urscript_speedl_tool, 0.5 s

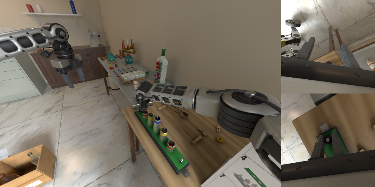R -2 415 431, -11 90 42, 97 0 25, 19. L -317 236 433, 0 100 0, 25 0 97, 64. Base. Camera 1245, 0 58 82, 100 0 0

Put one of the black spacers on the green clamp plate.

speedl(in_tool([-0.002, 0.000, 0.004, 0.00, 0.00, 0.00]), a=5) # right
rq_move(184) # right
speedl(in_tool([0.000, 0.000, 0.000, 0.00, 0.00, 0.00]), a=5) # left
rq_move(107) # left
set_base([0.000, 0.000, 0.000])
